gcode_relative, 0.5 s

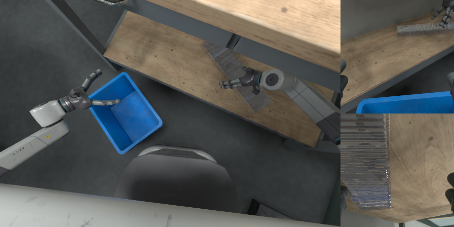R 632 -247 351, 37 41 -83, -69 72 5, 126, tips 0 -74 146, 12 73 147, -12 73 147. L 485 327 489, 61 -70 -38, -78 -61 -14, 126, tips 0 75 145, 12 -74 147, -12 -74 147. Camera 308 8 1096, 14 6 -99, 10 -99 -5

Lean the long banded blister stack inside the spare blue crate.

T1 G91 G1 X1.2 Y-17.7 Z3.6 A-0.1 B0.6 C-1.0 S126.1
